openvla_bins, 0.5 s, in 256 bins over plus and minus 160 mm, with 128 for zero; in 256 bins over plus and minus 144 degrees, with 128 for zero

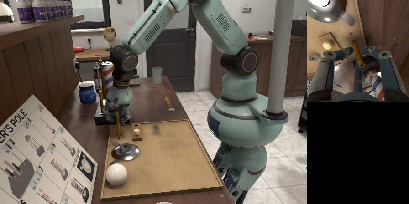R -137 65 922, -15 84 52, -74 -45 50, 27, tips 0 -21 146, 19 11 147, -18 11 146. Base. Camera 494, -3 -92 -39

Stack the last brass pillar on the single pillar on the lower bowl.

128 128 128 128 128 128 20 128 134 128 121 124 128 134 125 128 128 128 128
